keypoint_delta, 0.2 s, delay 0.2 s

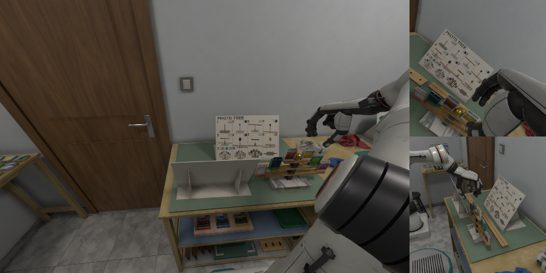R 478 307 477, -1 100 6, -15 -6 99, 48, tips 21 32 176, 34 101 178, 9 101 177, -14 57 94, -31 55 85. Base. Camera 636, 0 53 85, 100 0 0

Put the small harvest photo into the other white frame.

R492488489499499493498500502t500499500i500501500m500501500r500500499l500500500
